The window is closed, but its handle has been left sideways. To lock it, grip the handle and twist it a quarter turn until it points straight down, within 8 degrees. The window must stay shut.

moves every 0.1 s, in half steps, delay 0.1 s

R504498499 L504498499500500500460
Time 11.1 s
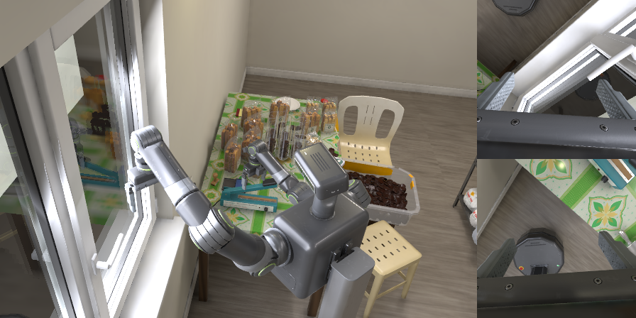C538 R538853660500600500579500562110e587823611 L450724486500600500421500438110e496701438

R501490504501500503500 L504494495500504506460
R494478511503500503500 L502486488499508515460
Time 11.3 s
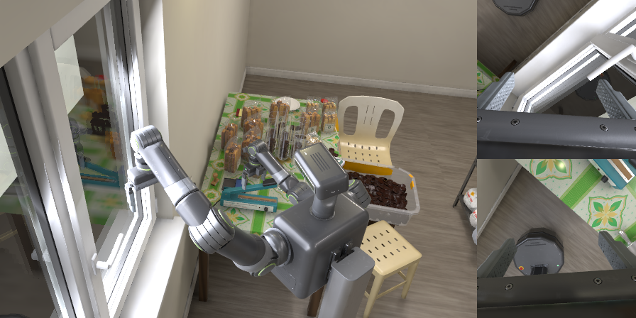C538 R538852660500600500578500562110e587823611 L450724486500600500421500438110e496701438

R491462516504500506500 L501476479501512521500
R489452522506500508500 L499468472501516528469
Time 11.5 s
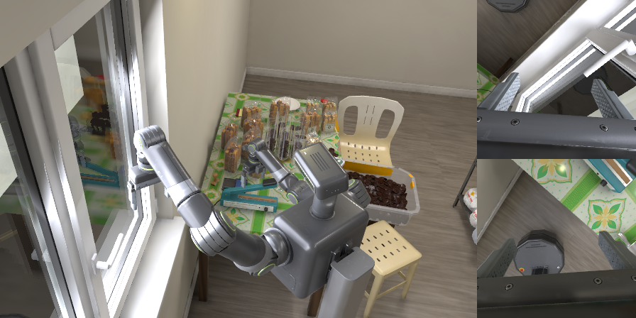C538 R536850661499600501578500562110e586822612 L449722484493600500419494441089e498701437

R487444525506500508500 L497464470500516532500
R486444525506498508500 L497462470499516534500
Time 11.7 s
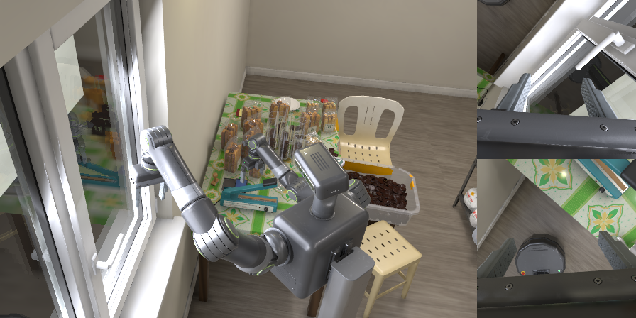C538 R535844664495600504578501562110e586819614 L448719481482598502417485447065e500702433

R486444523507498511500 L497460472498518533500
R486444523507500511500 L498460474498518533500
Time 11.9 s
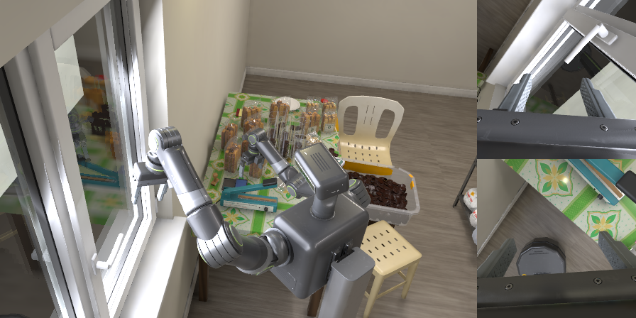C538 R532838667492600506578503563110e585815617 L448715478469595503416474452065e502704430

R487442521506500508500 L499458477498516533500
R489440520506500508500 L497456476498516533500
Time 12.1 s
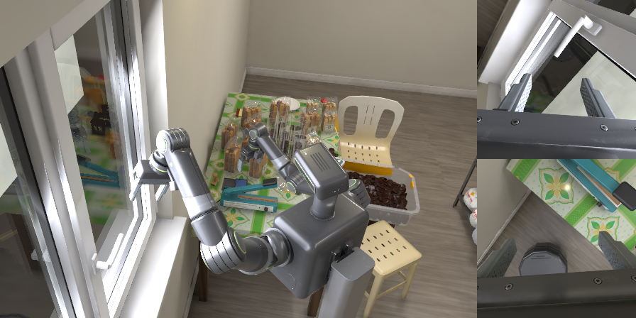C538 R530830670488599509578504563110e584809620 L447709475455589505417461460065e505706425

R489440520507500511500 L497456476498518533500
R490440518507498511500 L497454476498518533500
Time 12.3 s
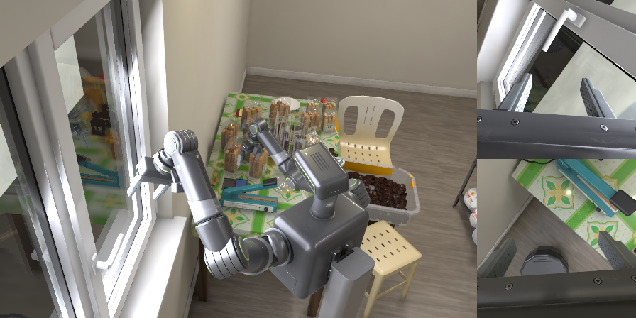C538 R529825672485598511578505563110e583807621 L446705473447584507420453464065e506707424

R491438516506498508500 L497450478498516533500
R492438516506500508500 L496448480495516534500
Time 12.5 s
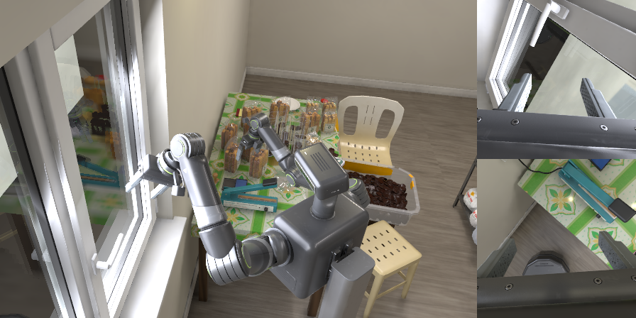C538 R527816674481597513577506564110e583801623 L445699470435575511425440471065e508709420

R493438515507500511500 L494448481495516534500
R494438513507498511500 L494446481495516534500
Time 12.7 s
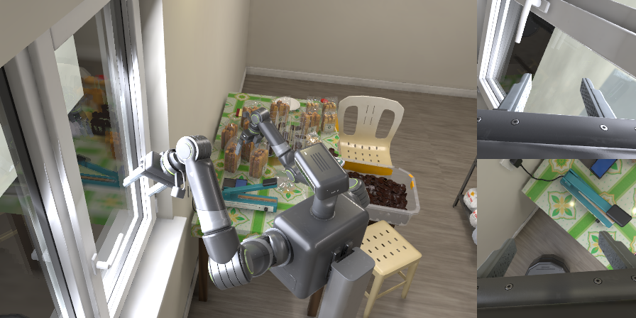C538 R526811676478596515577507564110e582799624 L444694468428569513431432476065e509710419

R494436513505498510500 L494444481495514534500
R494436513505500510500 L494444481495514534500
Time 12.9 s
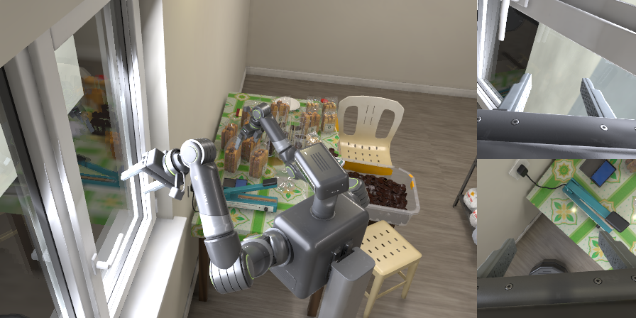C538 R525804677474595517576509565110e582796626 L443689466421559517439423481065e510712417

R494436511508500509500 L496444482495516534500
R496436507508498509500 L496442480495516534500
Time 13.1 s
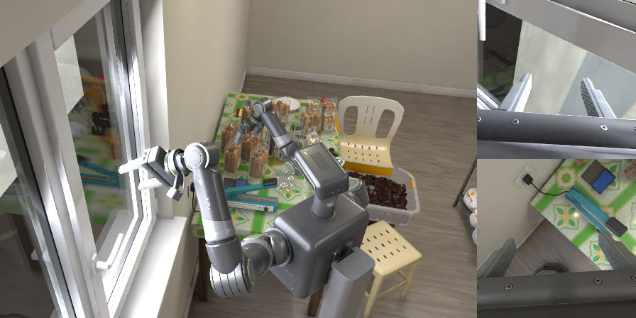C538 R524797679471594519576510565110e582791627 L442682464415549520448416486065e510714415

R498434506505498510500 L496444480495516534500
R500434506505500510500 L496446482495516534500
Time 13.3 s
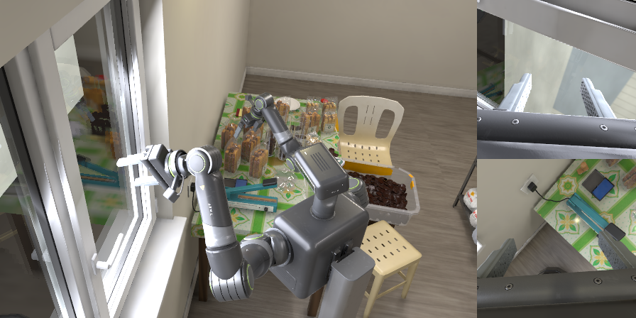C538 R523790679468592522575511566110e582787628 L441676462411538525459409491065e510716413

R500438506505500510500 L497446484496514532500
R501442504505498510500 L499450485496512530500
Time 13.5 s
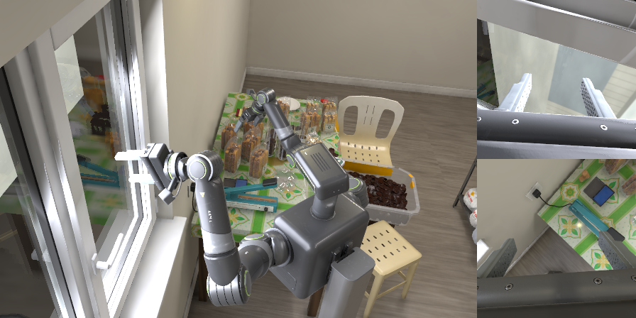C538 R523783680464590523574512566110e582783629 L440670460409527530470405495065e508718412

R501450503504498508500 L500458487496510526500
R501462503504500506500 L503468491498508520500
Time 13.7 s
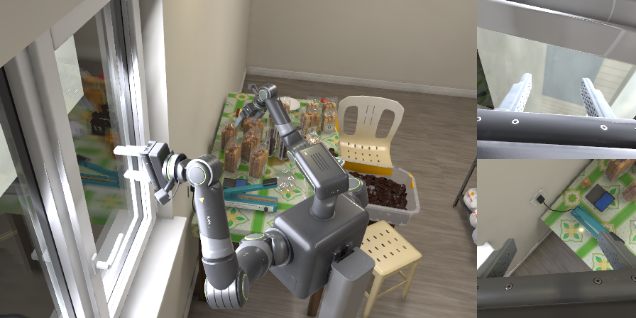C538 R522777681461589525573514567110e582779630 L439665458408517534481402497065e507720411

R504476501 L504480493498504512500
R504490499
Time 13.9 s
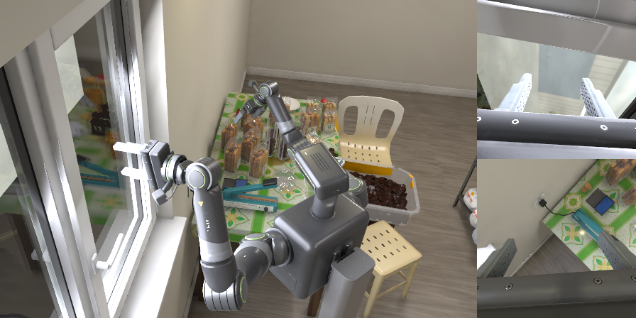C538 R522773681460588526573514567110e582776630 L439662457407511536488401499065e506722410

R504496499499500502500
hold
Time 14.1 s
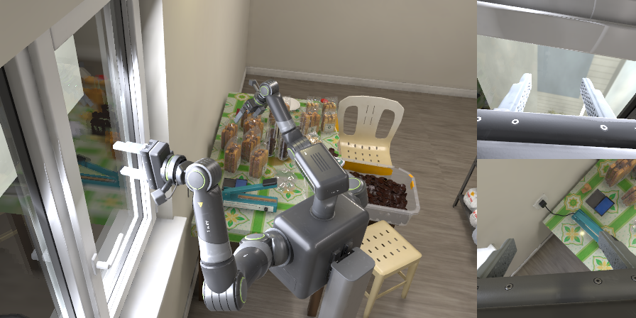C538 R522773681459588526573514567110e582776630 L439662457407511536488401499065e506722410

hold
L505498497
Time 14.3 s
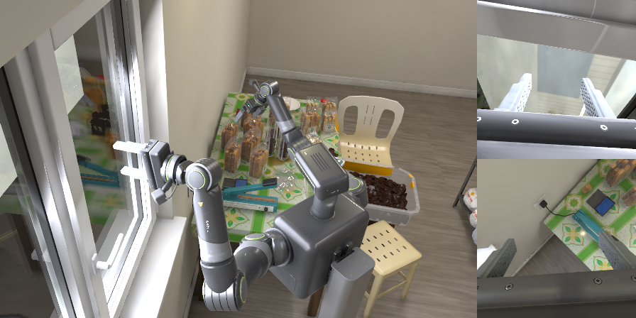C538 R522773681459588526573515567110e582776630 L439662457407511536488401499065e506722410

hold
R507498498
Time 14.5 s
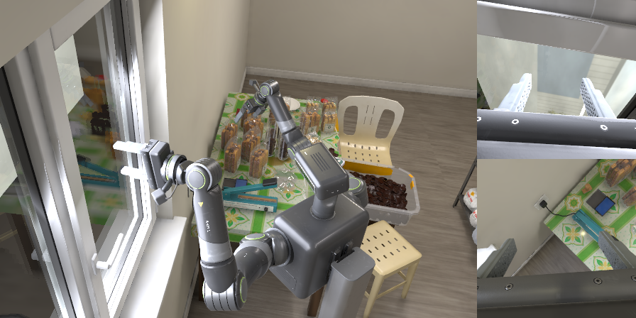C538 R522773681459587526573515567110e582776630 L439662457407511536488401499065e506722410

hold
hold
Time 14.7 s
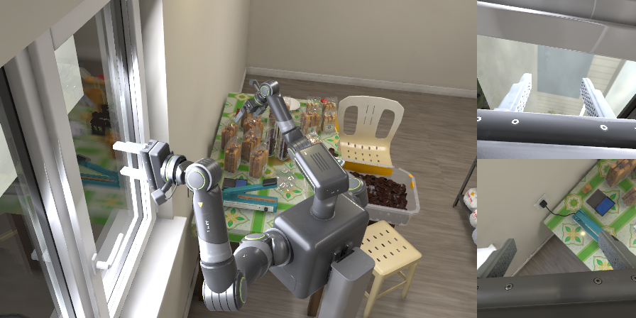C538 R523772681459587526573515567110e582776631 L439662457407511536488401499065e506722410

hold
R505500497 L506500500
R505506497e498504499 L504504499e496506501
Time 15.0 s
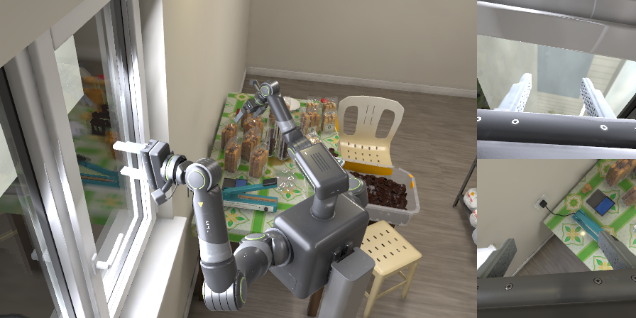C538 R523773681459587526573515567110e582776631 L439662457407511536488401499065e506722410

R504512499e498512499 L504510499e497512501
R503518499e496518499 L504518499e499520502
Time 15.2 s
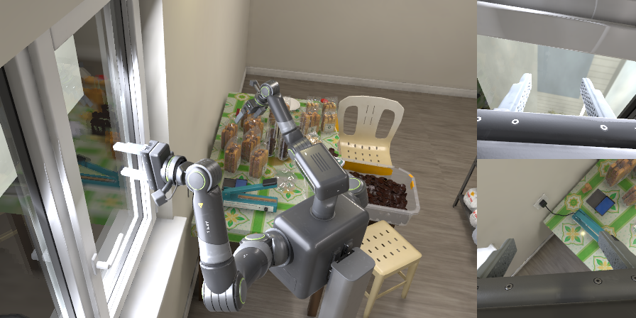C538 R523774681459587526573515567110e583777631 L439663457407511536488401499065e506722410

R504524499e496524499 L504524499e499526502
R504532499e498530499 L504530499e499532502
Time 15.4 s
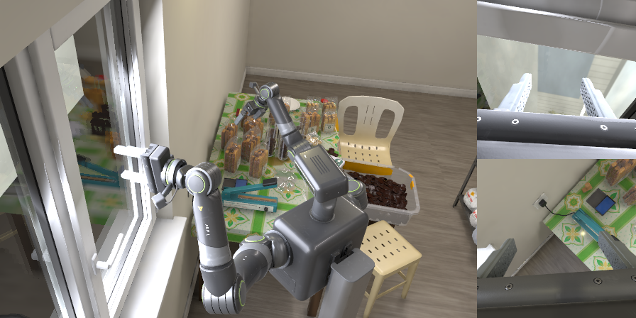C538 R523776681459587526573515567110e582779631 L439666457407511536488401499065e506725410

R504538499e498536499 L506536500e497538501
R504542499e498540499 L506542500e492544499
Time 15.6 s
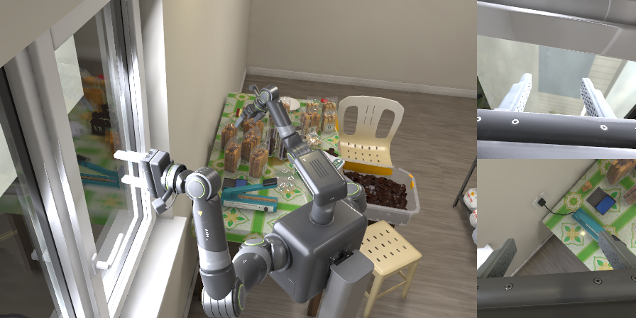C538 R523781681459588526573515567110e583785631 L439671457407511536488401499065e506731410

R504544499e498542499 L504544499e487548500
R503544499e498542499 L504542499e489544501
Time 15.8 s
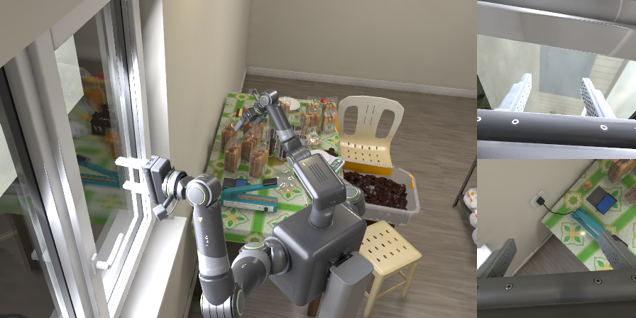C538 R523785681459588526573515567110e583787631 L439675457407511536488401499065e505733410

R503538499e498536499 L504536499e496538501
R504532499e498532499 L506532500e501534503
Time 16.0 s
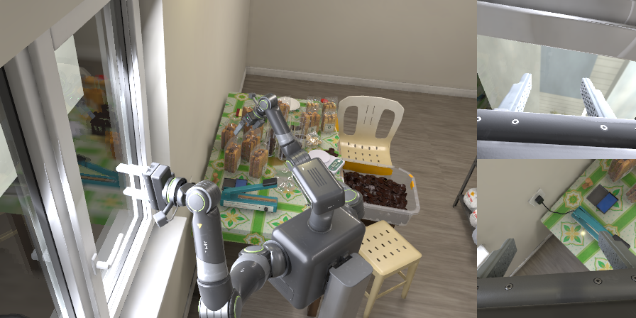C538 R522791681459588526573515567110e583794630 L439680457407511536488401499065e504740410

R506532500e498532499 L506534500e501534503
R506536500e498534499 L506536500e497538501
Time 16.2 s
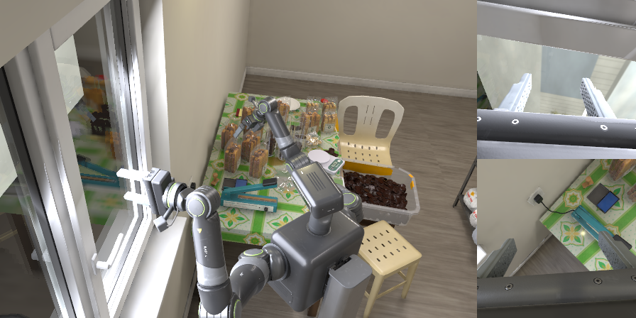C538 R523795681459587526573515567110e583798631 L439684457407511536488401499065e504744410

R504536499e496534499 L504534499e497536501
R503534499e496532499 L503532499e499534502
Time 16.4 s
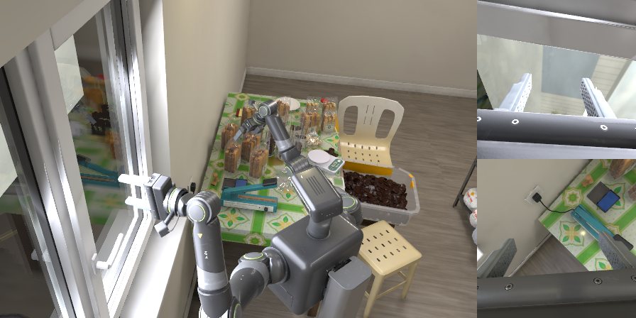C538 R523798681459588526573515567110e583800631 L439688457407511536488401499065e504747410

R503532499e496532499 L504534499e499534502
R503534497e498534499 L504534499e499536502
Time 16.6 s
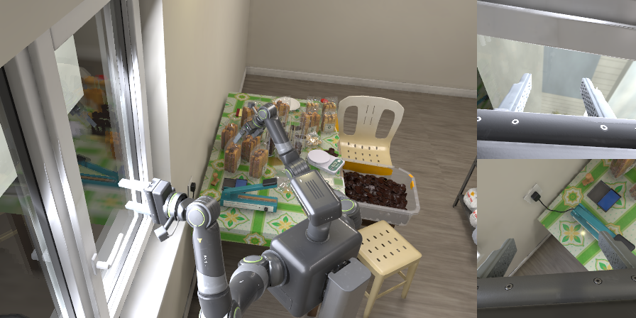C538 R523802681459588526573515567110e583804631 L439692457407511536488401499065e504750410

R505534497e498534499 L507534498e499536502
R504536499e498534499 L507534498e499536502
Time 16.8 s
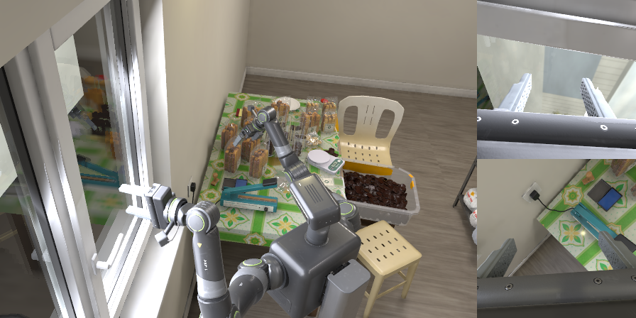C538 R523806681459587526573515567110e583808631 L439696457407511536488401499065e504755410

R504536499e498534499 L504534499e497536501
R504536499e498536499 L504536499e496538501
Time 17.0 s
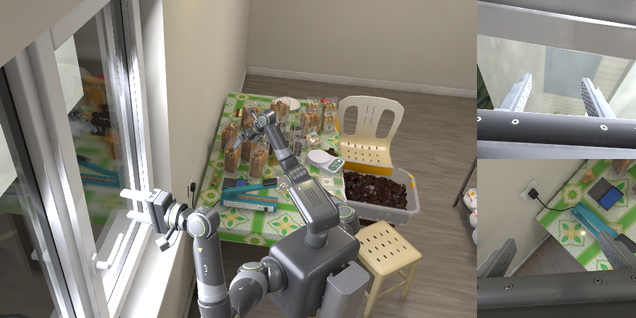C538 R523810681459587526573515567110e583812631 L439700457407511536488401499065e504759410

R504536499e498536499 L504536499e496538501
R503534499e496532499 L504532499e499534502
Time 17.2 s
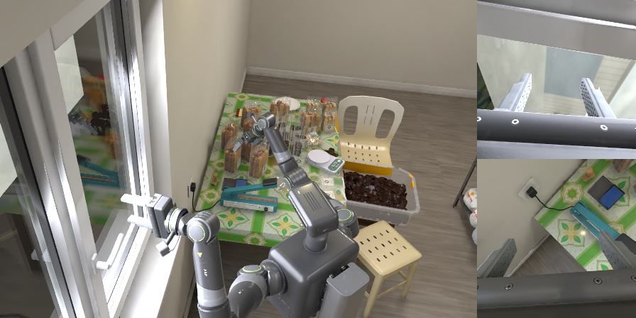C538 R523816681459588526573515567110e583819631 L439705457407511536488401499065e504765410

R504534499e496532499 L504534499e499534502
R504536499e498534499 L504536499e499538502
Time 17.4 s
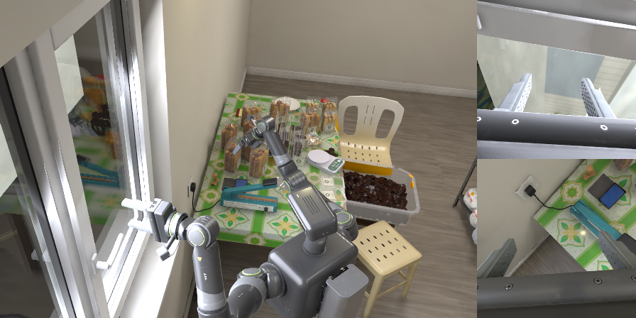C538 R523820681459588526573515567110e583823630 L439709457407511536488401499065e504769410

R504536499e498536499 L504536499e499538502
R503536499e496536499 L504536499e499536502
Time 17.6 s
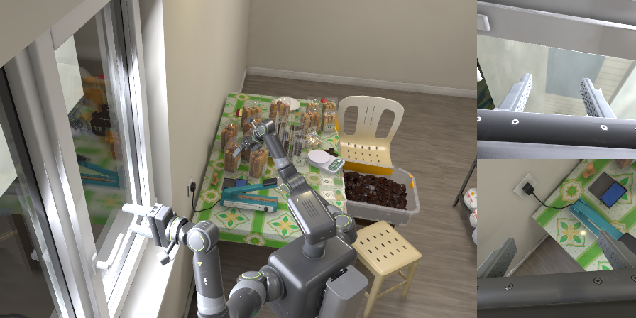C538 R523824681459588526573515567110e583827631 L439713457407511536488401499065e504773410

R503536499e498536499 L504536499e499536502
R504536499e498536499 L504536499e499536502
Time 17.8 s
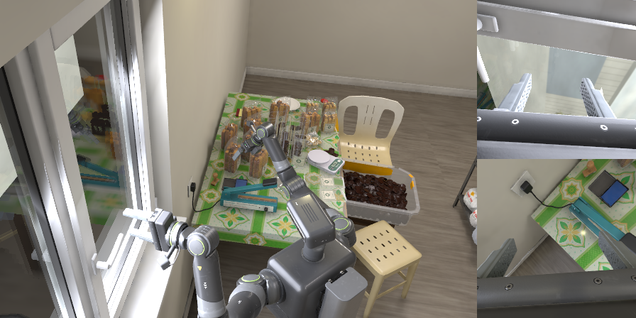C538 R523828681459587526573515567110e583831631 L439718457407511536488401499065e504777410

R504540499e498538499 L504538499e496540501
R504540499e498538499 L506536500e496540501
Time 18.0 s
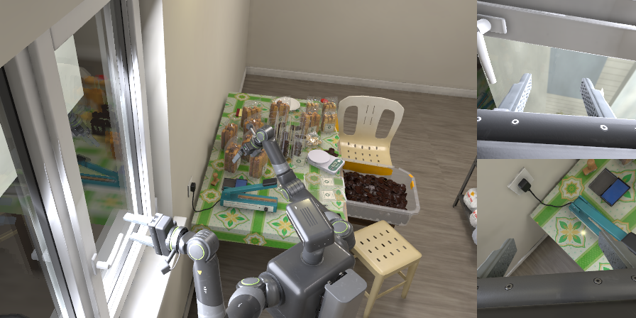C538 R523831681459587526573515567110e583833631 L439721457407511536488401499065e504780410

R503534499e496532499 L504532499e501534503
R503534499e496534499 L504534499e499536502
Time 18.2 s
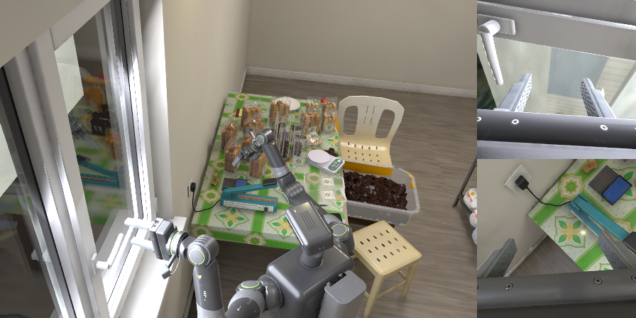C538 R523836681459588526573515567110e583838631 L439725457407511536488401499065e504784410

R504534499e498534499 L504536499e497536501
R504536499e498536499 L504536499e497538501
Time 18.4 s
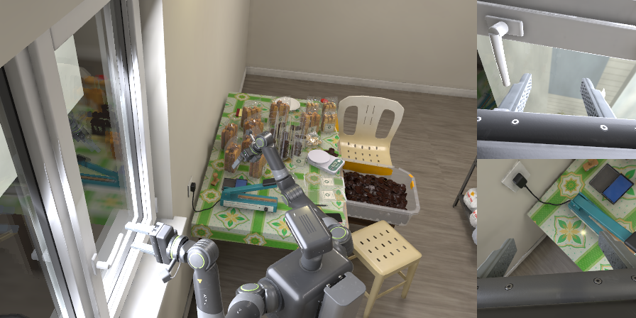C538 R523841681459588526573515567110e583844630 L439730457407511536488401499065e504790410

R504534499e498534499 L504534499e501536503
R503538499e498538499 L504536499e497538501
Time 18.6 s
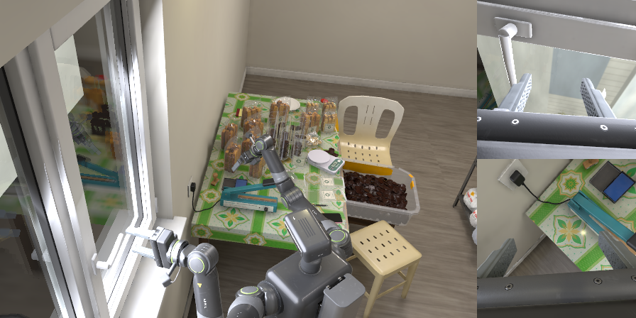C538 R523844681459588526573515567110e583846631 L439733457407511536488401499065e504792410

R502536501e498534499 L504534499e499536502
R502536501e498536499 L504536499e499536502
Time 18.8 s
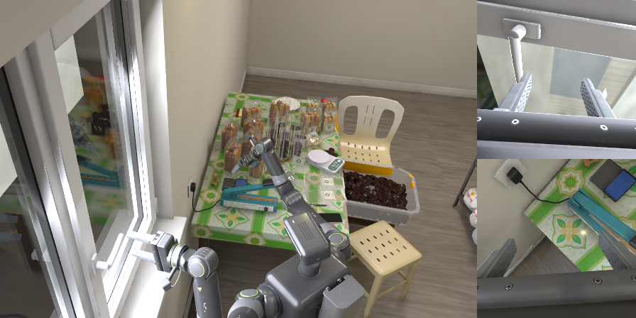C538 R523849681459588526573515567110e583852631 L439738457407511536488401499065e504798410

R504536499e498536499 L504536499e499538502
R504536499e498536499 L504534499e499538502
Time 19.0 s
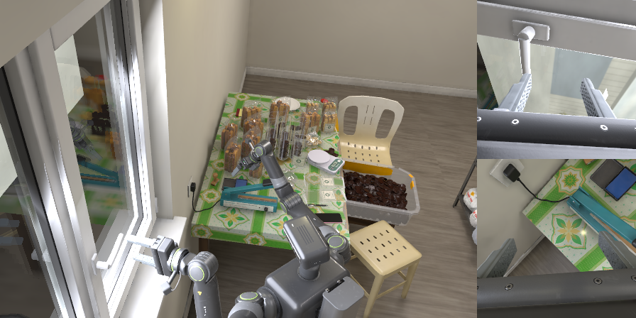C538 R523852681459587526573515567110e583854630 L439742457407511536488401499065e504801410

R504536499e498536499 L504534499e497536501
R503534499e498534499 L504534499e497536501
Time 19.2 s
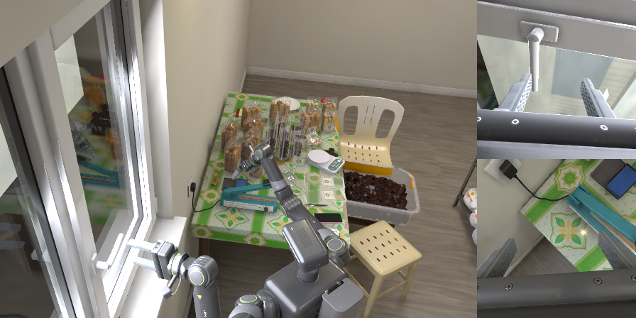C538 R523856681459588526573515567110e583858631 L439746457407511536488401499065e504805410

R503536499e498536499 L504534499e497536501
R503534499e498534499 L504532499e499534502
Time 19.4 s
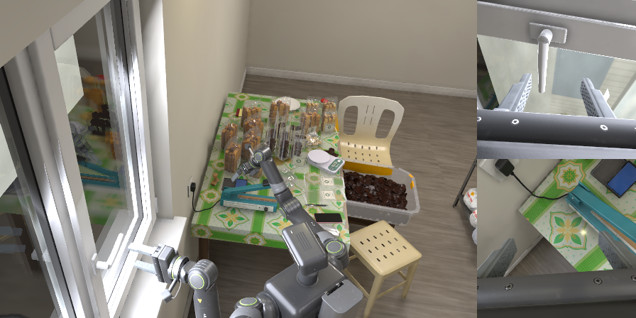C538 R523861681459587526573515567110e583865631 L439751457407511536488401499065e504811410

R504528499e498528499 L504528501e505528504
R504520499e496522501 L504520499e513522506
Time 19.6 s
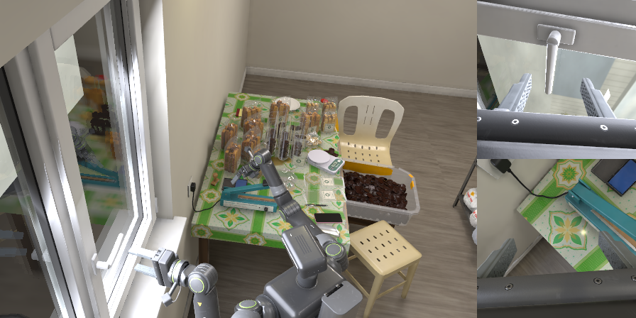C538 R523864681459588526573515567110e583867631 L439754457407511536488401499065e504813410

R504514499e496514499 L504512499e509514505
R503506499 L504506499e501508503
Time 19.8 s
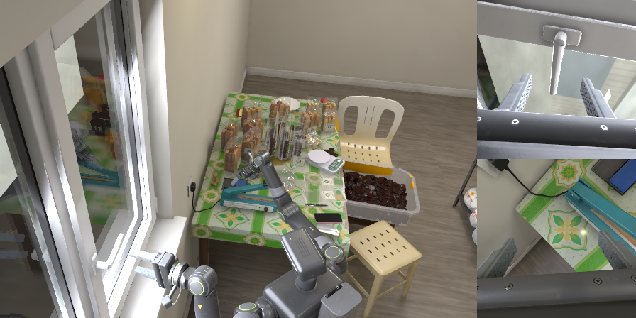C538 R523866681459588526573515567110e582869631 L439756457407511536488401499065e506815410

hold
hold
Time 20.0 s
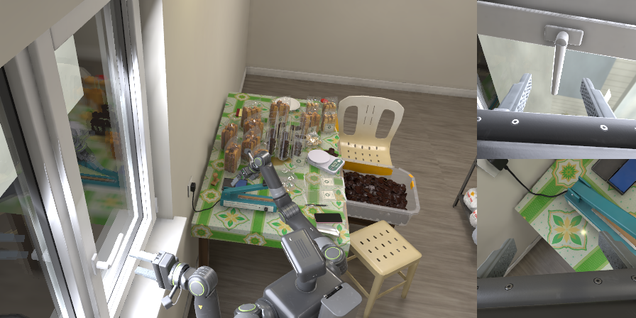C538 R523867681459587526573515567110e582870631 L439756457407511536488401499065e506816410

L504500499
hold
hold
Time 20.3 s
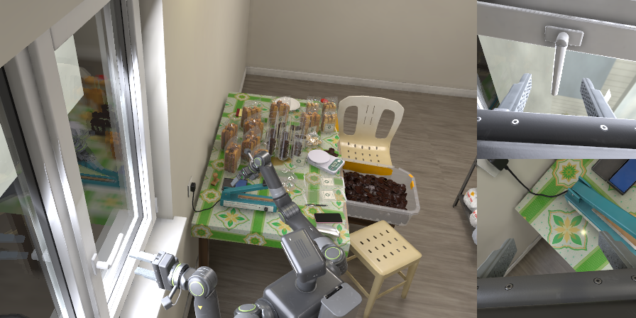C538 R523867681459587526573515567110e582870631 L439756457407511536488401499065e506816410

R504500499 L484500522501502504484
L462502544500504506474
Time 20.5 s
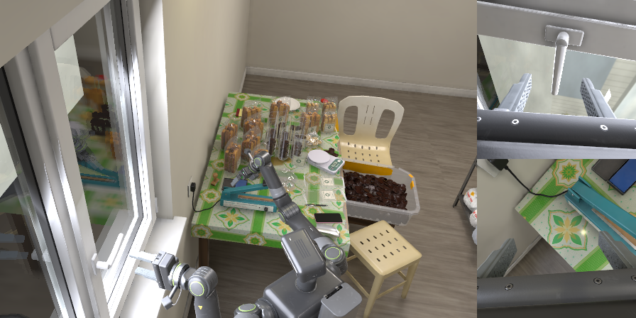C538 R523867681459587526573515567110e582870631 L439756458407511536488401499065e506816410

L444504562498504506500
L440502567498504506469
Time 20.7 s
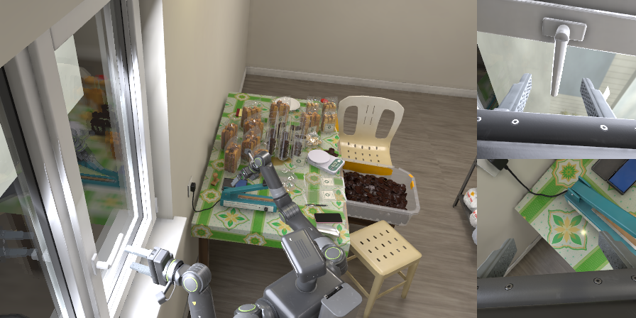C538 R523867681459587526573515567110e582870631 L431757466408509538491400500057e501815413

L450500557500504506500
L462500544500504506500
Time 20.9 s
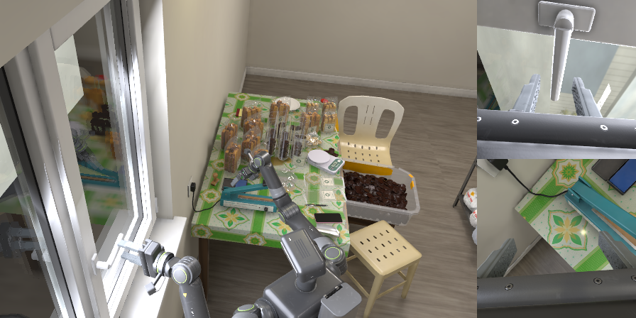C538 R523867681459588526573515567110e582870631 L426757471408507539492400500035e500814414

L476500528
L489500515
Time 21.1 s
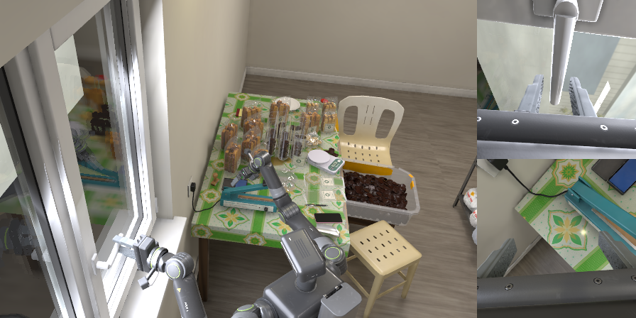C538 R523867681459587526573515567110e582870631 L421758476409506540494400501034e498812416

L497498508
hold
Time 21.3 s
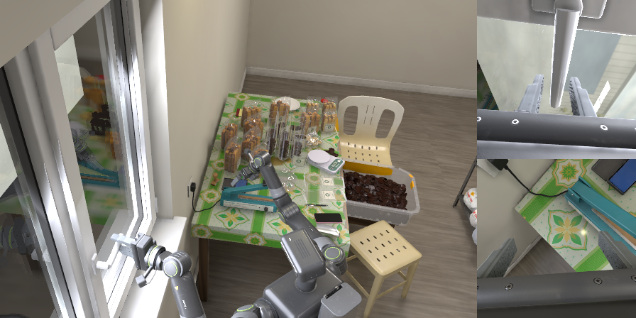C538 R523867681459587526573515567110e582870631 L420758477409506540494400500034e498811418

hold
L504498499500500500466
hold
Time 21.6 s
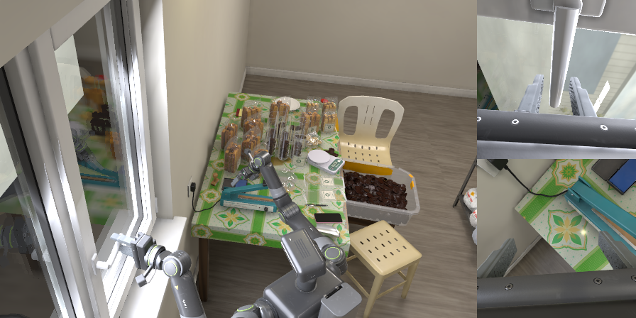C538 R523867681459587526573515567110e582870631 L420758477409506540494400500034e498811418

hold
hold
hold
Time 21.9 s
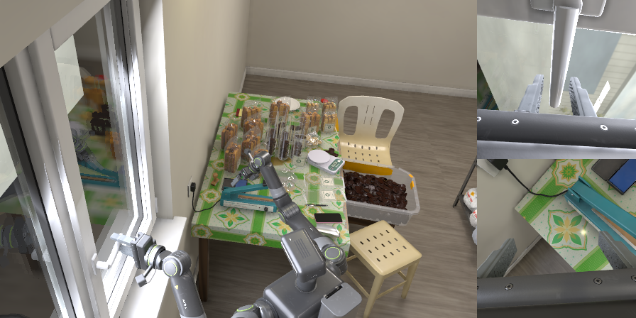C538 R523867681459587526573515567110e582870631 L420758477409506540494400500034e498811418

hold
hold
